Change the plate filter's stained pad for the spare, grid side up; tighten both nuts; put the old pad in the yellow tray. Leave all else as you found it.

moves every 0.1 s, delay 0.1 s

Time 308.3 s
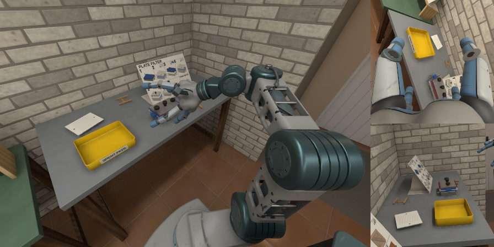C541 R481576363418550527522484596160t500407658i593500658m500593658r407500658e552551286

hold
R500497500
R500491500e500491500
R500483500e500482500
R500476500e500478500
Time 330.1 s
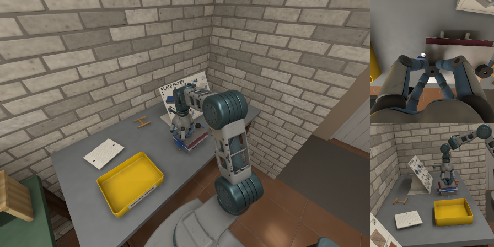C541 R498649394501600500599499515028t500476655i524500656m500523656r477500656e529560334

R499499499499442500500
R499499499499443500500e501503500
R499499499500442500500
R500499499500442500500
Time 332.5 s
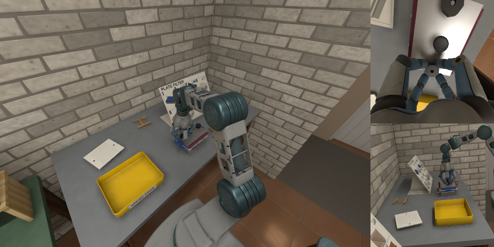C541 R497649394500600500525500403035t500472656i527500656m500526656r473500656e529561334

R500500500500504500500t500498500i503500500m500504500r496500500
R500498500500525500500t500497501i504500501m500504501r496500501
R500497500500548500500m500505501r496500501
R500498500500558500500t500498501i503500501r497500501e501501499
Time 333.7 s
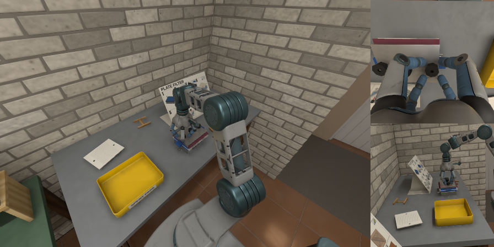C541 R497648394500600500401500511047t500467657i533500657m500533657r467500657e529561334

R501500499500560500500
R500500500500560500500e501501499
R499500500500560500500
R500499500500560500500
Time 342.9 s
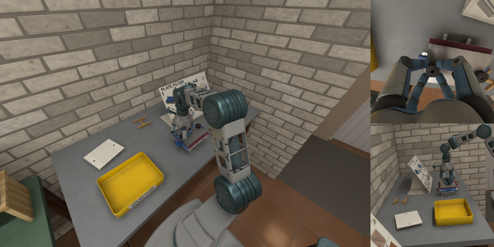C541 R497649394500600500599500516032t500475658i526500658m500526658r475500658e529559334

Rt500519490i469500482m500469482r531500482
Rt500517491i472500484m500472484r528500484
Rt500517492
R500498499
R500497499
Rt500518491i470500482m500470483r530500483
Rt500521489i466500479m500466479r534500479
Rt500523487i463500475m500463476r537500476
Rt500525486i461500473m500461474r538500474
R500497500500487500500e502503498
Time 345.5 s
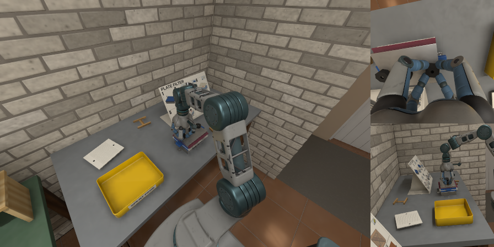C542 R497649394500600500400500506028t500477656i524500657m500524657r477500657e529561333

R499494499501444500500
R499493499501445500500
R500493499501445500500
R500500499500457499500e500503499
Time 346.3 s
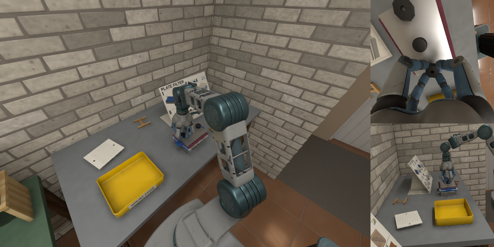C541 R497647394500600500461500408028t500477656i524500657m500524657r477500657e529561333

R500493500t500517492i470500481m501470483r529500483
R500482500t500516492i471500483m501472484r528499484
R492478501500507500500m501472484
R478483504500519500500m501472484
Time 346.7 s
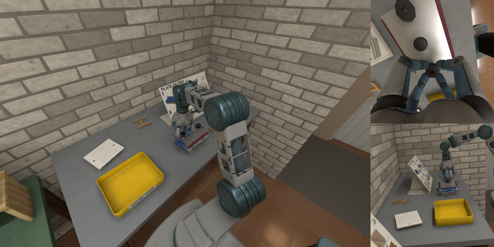C541 R497644394500600500461500408028t500476656i524500657m500524657r477500657e530560332

R462491508499529500500t500517491i469499481m501470482r530499482
R450496510499535500500t500520490i466499478m501466479r533499479
R445498510500537500500t500523488i462499474m501463476r537499476
R444499510500537500500t500524487i461499472m501461474r538499474
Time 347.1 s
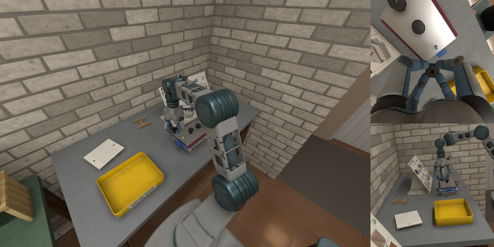C541 R483639397500600499429499429028t500476656i524500657m500524657r477500657e522561338

R444499511500537500500m501461474e463515522
R444500511500537500500m501461474e461517522
R445502511500537500500e459515521
R444504511501538500500e456516519
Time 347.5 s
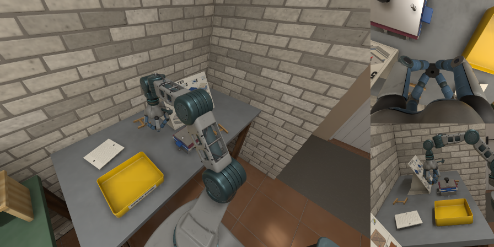C541 R459638401500600499403500477028t500477656i524500656m500524657r477500657e505567347

R446511510501542500500
R449520509501546501500
R457531508501548501500
R468542507500549500500
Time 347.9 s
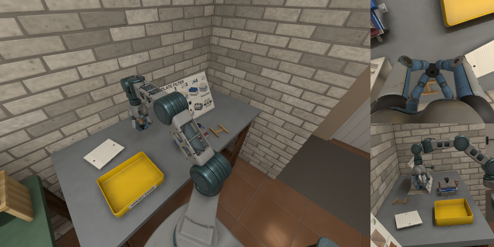C541 R436643406500600499407501538028t500477656i524500656m500524657r477500657e486574355

R480545504500543500500
R490541503501534501500e493518505
R497531501501522501500e499514503
R501521500501510501500e500507502
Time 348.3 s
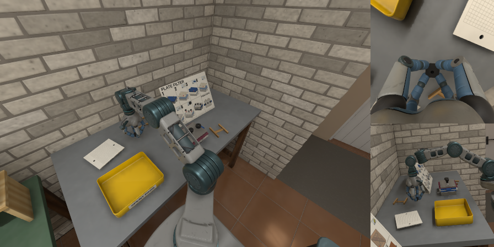C541 R425661407501600499447501585028t500477656i524500656m500524657r477500657e477583359

R501515500
R501513500t500521489i464499475m501464477r535499477
R501509500t500511495i480500489m501480490r519500490
Rt500501500i499500500m500499500r501500500
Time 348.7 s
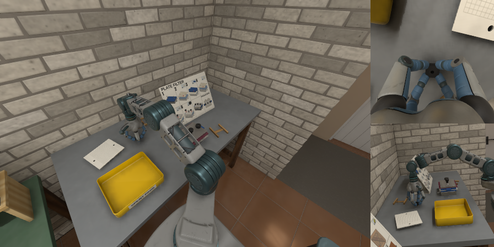C541 R425669407500600500455500589028t500477656i524500656m500524657r477500657e476586360

R501501500t500498500i502500500m500502500r498500500
Rt500496500i504500500m500504500r496500500
Rt500493500i507500500m500507500r492500500
Rt500491501i508500500m500508500r491500500
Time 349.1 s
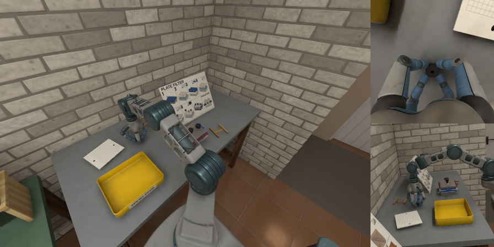C541 R425670407500600500455500589034t500474656i527500657m500527657r474500657e476586360

Rt500495501i505500500m500506500r494500500
Rm500503500
hold
hold
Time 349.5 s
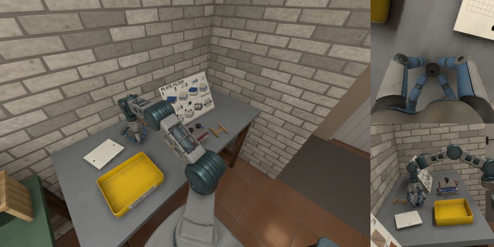C541 R425670407500600500455500589048t500467657i533500657m500534657r466500657e476586360

hold
hold
R500501500
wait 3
R500490500
R500477500500502500500
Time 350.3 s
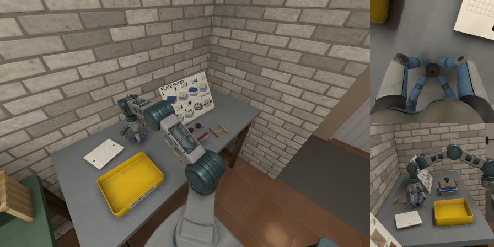C541 R425670407500600500455500589048t500467657i533500657m500534657r466500657e476586360

R502462500500513500500
R505453500500526500500
R513449501500535500500
R524451502499539500500
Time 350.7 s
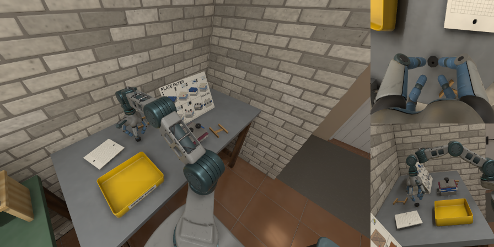C541 R426656407500600500473500596048t500467657i533500657m500534657r466500657e478580358

R536459504499541500500e525481496
R545469505499542499500e531484494
R551480505500539500500e535485493
R554489505500536500500
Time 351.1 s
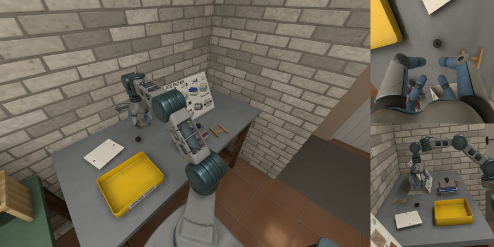C541 R440638409500600500532500595048t500467657i533500657m500534657r466500657e489571355

R556495505499533500500
R557499506499531500500
R557500506499531499500
R557500505500531499500
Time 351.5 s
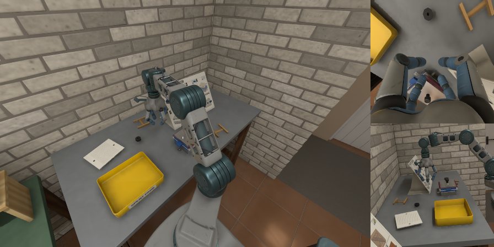C541 R464635412499600500574500567048t500467657i533500657m500534657r466500657e505565352

R556500505500531500500
R556500505500531500500
R556500506500531500500
R556500506500531500500e527499496
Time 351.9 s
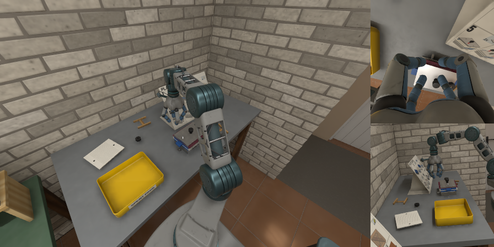C541 R489635414500600500597500526048t500467657i533500657m500534657r466500657e517561348

R557501505500531500500e527501498
R555503504499530499500
R543505504500526499500
R530506503500521500500
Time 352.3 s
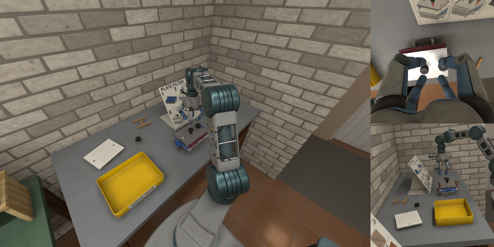C541 R513635417500600500598500480048t500467657i533500657m500534657r466500657e528561347

R516504501500512500500
hold
hold
R499500500
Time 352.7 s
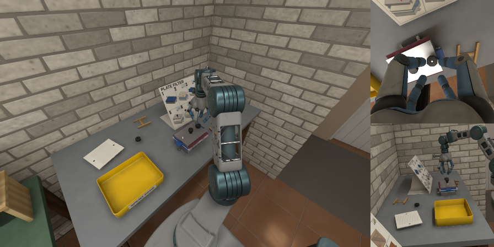C541 R521637417500600500592500460048t500467657i533500657m500534657r466500657e532561347

hold
hold
hold
R500511500
R500521501500499500500
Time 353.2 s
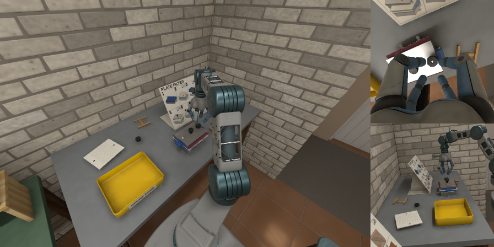C541 R521637417500600500592500461048t500467657i533500657m500534657r466500657e532561347

R500523500
R500519500
R500516499
R500513500
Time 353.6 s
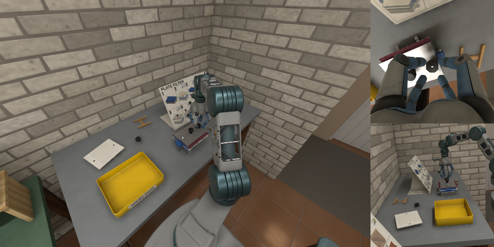C541 R521646417500600499592500462048t500467657i533500657m500534657r466500657e532563349

R500508500
hold
hold
Rt500505500i495500500m500494500r505500500
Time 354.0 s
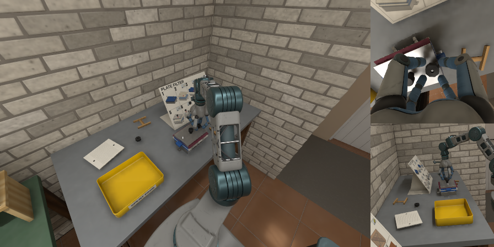C541 R521650417500600500592500462048t500467657i533500657m500534657r466500657e532563349

R500500500t500511500i489500500m500488500r511500500
R500501500t500511500r511500500
Rt500503499i495500498m500494498r506500498
Rt500510494i484500492m500484491r516500492
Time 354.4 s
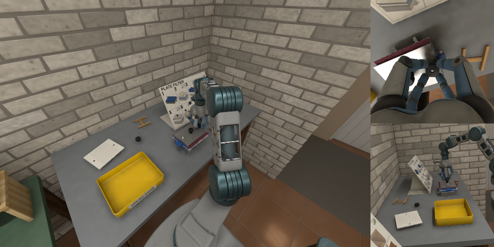C541 R521650418500600500592500462032t500475658i526500658m500525658r475500658e532563349

Rt500520488i469500481m500469481r530500482
Ri471500483m500471483r528500483
Rt500518491i472500485m500473485r526500485
Rt500520490i469500482m500469482r530500482
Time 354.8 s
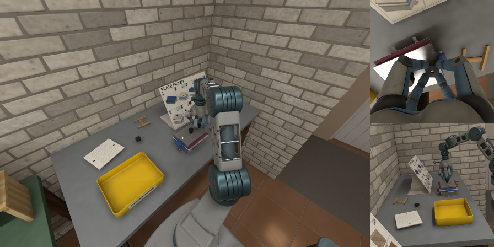C541 R521650417500600500592500462028t500476656i524500656m500523656r477500656e532563349

Rt500523488i466500478m500466478r533500479
Rt500518491i472500484m500473484r527500485
Rt500519490i471500483m500471483r528500483
Rt500518491i472500484m500473484r527500485
R500498500t500516492i475500486m500475486r524500487
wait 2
R500498500500476500500
R500498500500453500500e504503498
R500498500500444500500t500517491i473499484m500473484r526499485
R500498500500444500500t500520489i469499481m500469481r530499481
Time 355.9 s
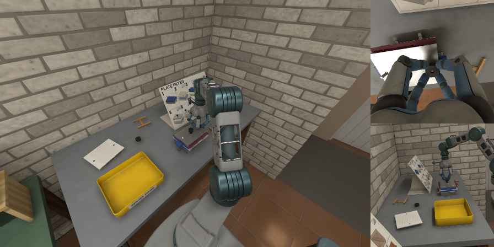C541 R521650417500600500600500494029t500476656i524500656m500524656r476500656e532564349

R500498500500444500500t500523488i466499478m501466478r533499479
R500498500500443500500t500524487i464499477m501464476r535499477
R500498500500443500500r535499477e503504498
R500498499500444500500i464499476r535499477
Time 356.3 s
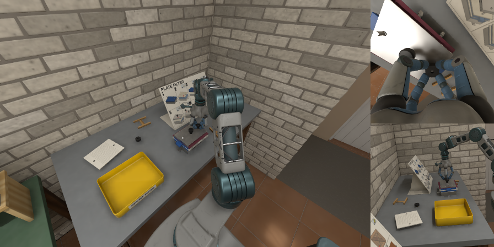C541 R521650418500600500571500571028t500476656i524500656m500523656r477500656e533565349

R500498499500444500500
R500498499500444500500
R500498499500444500500
R500498499500443500500e502504500
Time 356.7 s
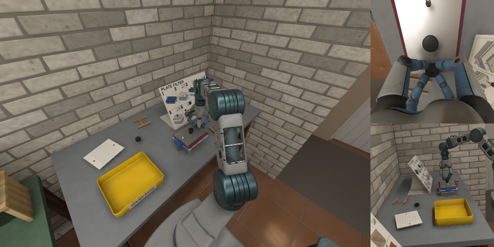C541 R521650417500600500495500600028t500476655i524500656m500523656r477500656e534566348

R500498499499443499500
R500498499500444499500
R500498499500444500500
R500498499500444500500e503504499
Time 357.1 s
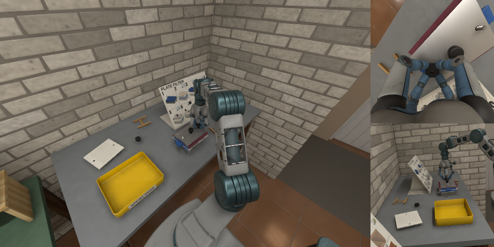C542 R521650417500600500422500563028t500476656i524500656m500523656r477500656e534567348

R500498499500444499500
R501497499500444499500
R501498499500444500500
R501498499500444500500
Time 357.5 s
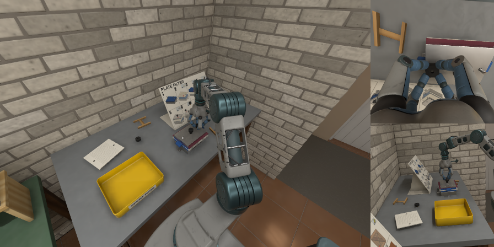C541 R521650417500600500401500484028t500476656i524500656m500523656r477500656e535568348

R501497499500444500500e501502500
R501498499500444499500t500518491i472499484m501472483r527499484
R501498499501443500500t500506498i490500496m500490496r510500496
R501498499500447500500t500499500i501500500m500501500r499500500e502503498
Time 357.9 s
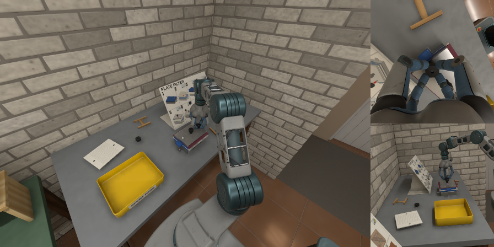C541 R521650417500600500445500416028t500476656i524500656m500523656r477500656e535569348

R501498500500467500500t500497500i503500500m500503500r497500500
Rt500496500i505500500m500505500r496500500
hold
R500500499500500500500t500498500i502500500
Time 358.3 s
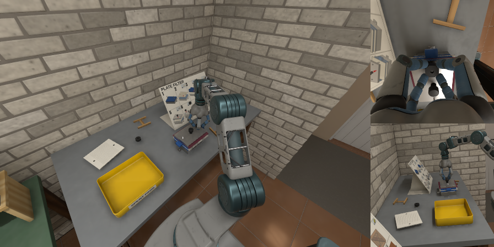C541 R521650418500600500493500400035t500473656i527500656m500527657r473500657e536570348

hold
R499500500
R499500500500504500500
R500499500500525500500t500498500i502500500m500502500r497500500
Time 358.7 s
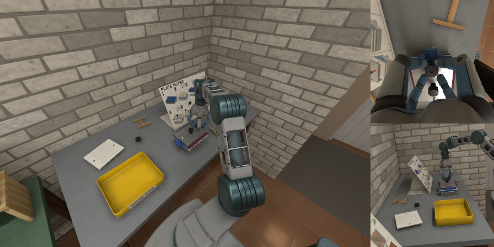C541 R521650418500600500493500400039t500471656i529500656m500529657r471500656e536570348

R500497500500548500500t500497501i503500501m500503501
R500498500500558500500t500497501m500503501r496500501
R500499500500560500500t500498501i503500501m500503501e499498500
R500500500500560500500t500498501
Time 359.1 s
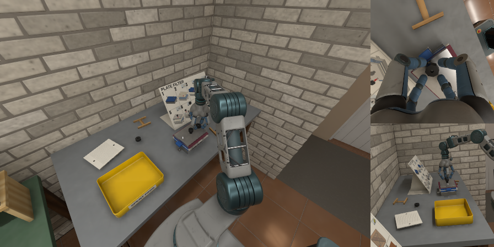C541 R521649417500600500431500428045t500468657i532500657m500532657r468500657e535568348

R500499500500560500500
R500500500499560500500r499500500e500501501
R499500500499560500500
R500500500500561500500
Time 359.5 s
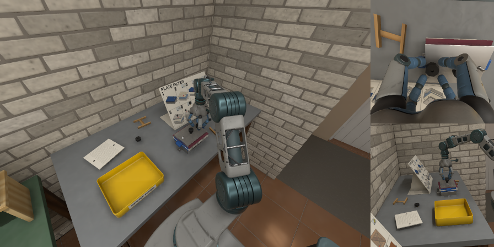C541 R521649417500600500400500509047t500467658i533500657m500533658r467500657e535568348

R500500500500560500500
R500500499500560500500
R500500500500560500500e499499501
R500500500500560500500
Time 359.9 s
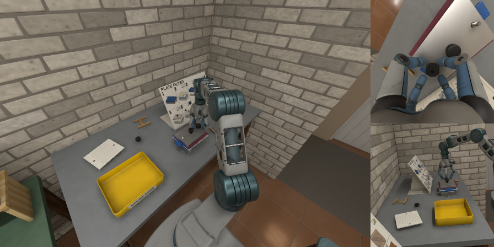C541 R521649417501600500445501584048t500467658i533500657m500533658r467500657e534566349

R500499500501560501500
R500499500501560501500
R500500500500560500500e499500501
R500500500499560500500
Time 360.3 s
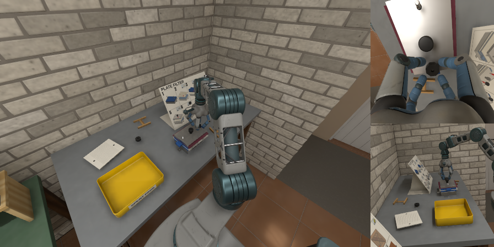C541 R521649418500600500531500595048t500467658i533500657m500533658r467500657e533565349

R500500500500560500500
R500500500501560500500
R500500500500560500500
R500500500500560501500e501499500
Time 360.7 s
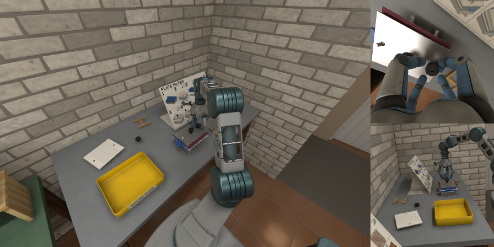C541 R521649418501600500594499535048t500467658i533500657m500533658r467500657e532564349

R500500500500560500500
R501501499500560500500
R499502500501558500500t500506500i495500500m500494500r506500500
R499502500501547500500t500512500i489500500m500488500r512500500
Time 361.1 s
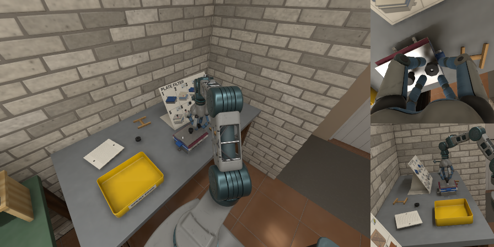C541 R521649417500600500586500449047t500467658i533500657m500533658r467500657e532563349

R500500500500533500500t500507500i494500500m500494500r506500500e501501500
R500500500500517500500t500508497i488500496m500488496r512500496
Rt500515491i476500487m500476486r523500487
Rt500523486i466500479m500466478r533500479
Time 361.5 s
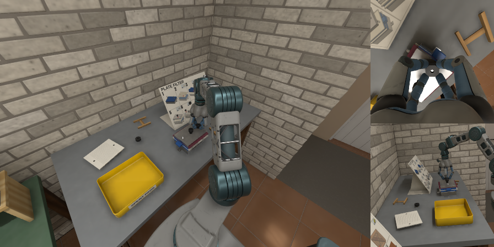C541 R521650417500600500559500419031t500475657i526500657m500525657r475500657e531563349

Rt500518490i473500485m500473484r526500485
R501498500500496500500t500517492m500474486
R501498500500476500500r525500486
R500498500500455500500t500518491i472500484m500472484r527500484
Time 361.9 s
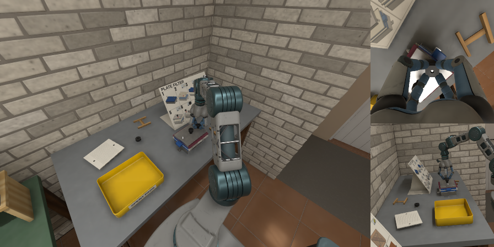C541 R521650417500600500564500423029t500476656i524500656m500524656r476500656e532563349

R500498500500444500500t500521489i469500481m500468480r531500481
R500498500500442500500t500523487i465500478m500465477r534500478
R500498500500442500500t500524486i464500476m500464475r536500476e504505499
R500498500500442500500
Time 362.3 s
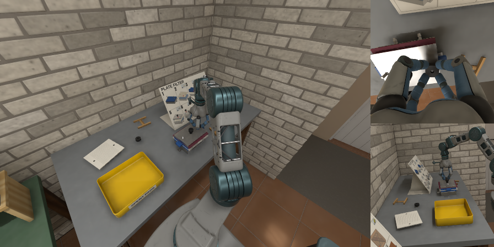C541 R521650417500600500600500494028t500476656i524500656m500523656r477500656e532564349

R500498500500442500500
R500498500500443500500
R500498500500443500500
R500498499500442500500
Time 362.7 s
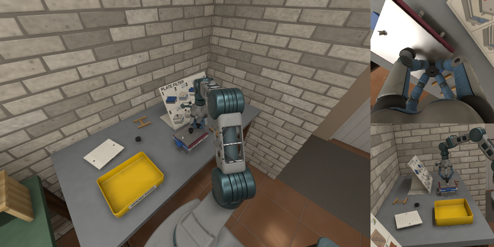C541 R521650417500600500570500571028t500476656i524500656m500523656r477500656e533565349

R500498499499442500500e503504499
R500498499499442500500
R500498499500442500500
R500498499500442500500
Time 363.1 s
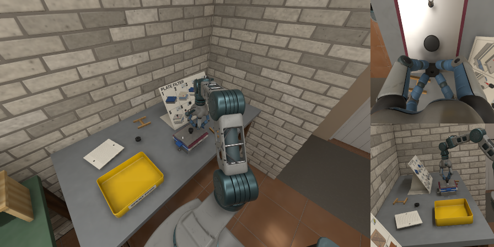C541 R521650417500600500491500600028t500476656i524500656m500523656r477500656e534566349

R500498499500443499500
R500498499500443499500e501504499
R500498499500442500500
R501498499500442500500
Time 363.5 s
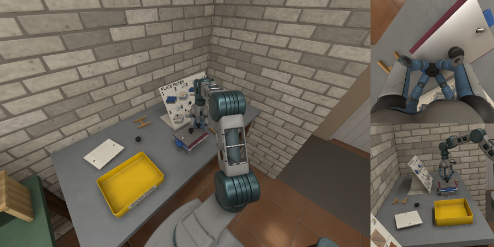C541 R521650417500600500419500559028t500476656i524500656m500523656r477500656e534567348

R501498499500442499500
R501498499500443499500
R501498499500443499500e501504499
R501498499500442500500
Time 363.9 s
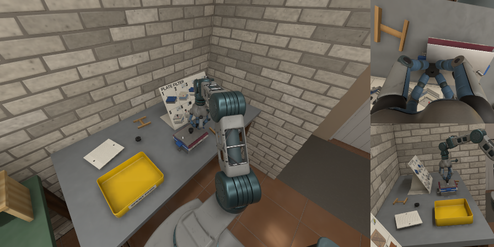C541 R521650417500600500403500477028t500476656i524500656m500523656r477500656e535568348

R501498499500442500500
R501498499500443500500t500518491i471499483m500471483r528499483
R501498499501443500500t500506498i490500496m500490496r510500496
R501498499501446500500t500499500i501500500m500501500r499500500e502503498
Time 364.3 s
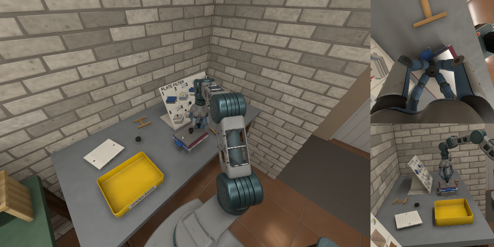C541 R521650417500600499454499411028t500476656i524500656m500523656r476500656e535569348

R500498500500466499500t500497500i503500500m500503500r497500500
R501499500500488499500t500496500i505500500m500505500r495500500
R500500500500498500500
Rt500498500i503500500
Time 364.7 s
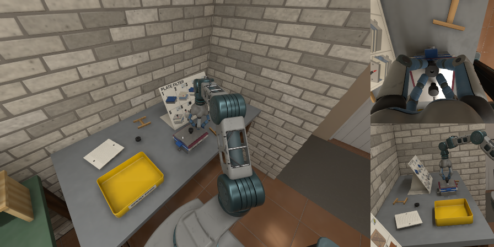C541 R521649418500600500493500400036t500472656i528500656m500527657r472500656e535570348

R500500500t500498500i503500500m500503500r497500500
Rt500497501i503500501m500504501r497500501
Rt500497501i503500501r497500501
Rt500497501
R499501500m500502500r498500500
Ri501500500
